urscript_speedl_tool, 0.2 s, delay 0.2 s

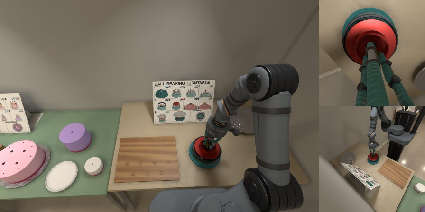R 276 749 414, 0 100 1, -36 -1 93, 28. Base. Camera 877, 0 73 68, 100 0 0

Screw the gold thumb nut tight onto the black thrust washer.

speedl(in_tool([-0.003, 0.001, 0.023, 0.00, 0.00, 0.00]), a=5)
rq_move(217)
set_base([0.000, 0.000, 0.00])
